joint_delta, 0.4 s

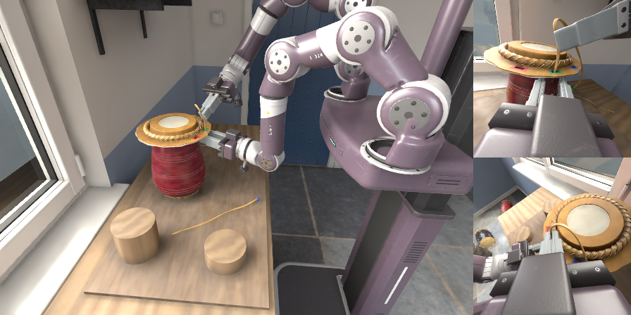R joints 8 13 53 85 -89 -55 39, 507 -70 303, 41 77 -49, 85 -51 -8, 3. L joints -33 46 54 83 8 -95 0, 502 -61 228, 91 -42 3, -42 -91 -1, 28. Torso joints 803. Base. Camera 358 675 616, 5 -85 -53, -100 -8 2

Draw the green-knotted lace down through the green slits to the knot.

R500501500500500500500497 L503503491493496517498500 B500500500
